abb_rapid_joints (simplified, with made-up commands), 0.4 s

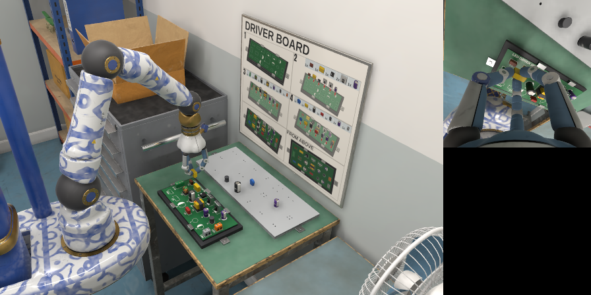R joints -28 17 -6 118 3 45 99, 419 151 74, 0 0 -100, 19 -98 0, 12, tips 0 -15 146, 12 7 146, -12 7 147. Torso joints 469. Base. Camera 92 -901 879, 32 77 -55, 92 -38 -1
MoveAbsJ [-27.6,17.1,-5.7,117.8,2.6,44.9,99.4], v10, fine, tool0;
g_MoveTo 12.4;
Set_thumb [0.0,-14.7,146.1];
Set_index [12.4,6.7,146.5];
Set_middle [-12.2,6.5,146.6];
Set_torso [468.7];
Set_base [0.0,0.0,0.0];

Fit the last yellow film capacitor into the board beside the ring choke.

MoveAbsJ [-27.4,8.6,-6.4,134.1,1.7,37.7,98.9], v300, fine, tool0;
g_MoveTo 0.0;
Set_thumb [0.0,-12.6,145.3];
Set_index [7.9,4.9,144.3];
Set_middle [-7.6,5.0,144.5];
Set_base [0.0,0.1,0.0];
